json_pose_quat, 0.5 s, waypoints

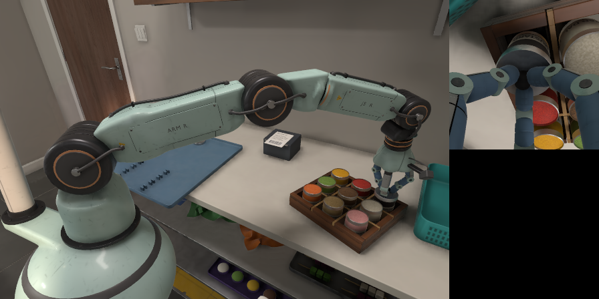R 434 -586 96, 11 -6 -99, -27 96 -8, 10, tips 0 -14 145, 10 6 144, -11 7 145. Base. Camera -316 -475 605, 77 41 -49, 44 -90 -6
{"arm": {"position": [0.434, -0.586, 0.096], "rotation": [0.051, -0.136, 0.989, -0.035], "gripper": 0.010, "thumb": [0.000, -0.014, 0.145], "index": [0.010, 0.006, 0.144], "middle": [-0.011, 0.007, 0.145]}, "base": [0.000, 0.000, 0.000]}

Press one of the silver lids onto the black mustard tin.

{"arm": {"gripper": 0.000, "thumb": [0.000, -0.005, 0.141], "index": [-0.001, 0.000, 0.138], "middle": [0.000, 0.000, 0.137]}}
